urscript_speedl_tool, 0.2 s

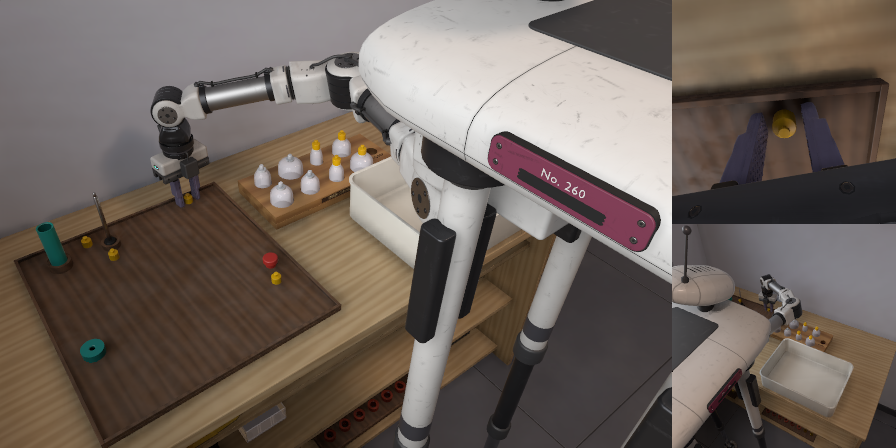R -324 748 979, 0 100 0, 70 0 71, 31. Base. Camera 1528, 1 64 77, 100 -1 0

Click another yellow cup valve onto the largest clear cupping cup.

speedl(in_tool([0.000, 0.000, 0.000, 0.00, 0.00, 0.00]), a=5)
rq_move(235)
set_base([0.000, 0.000, 0.00])
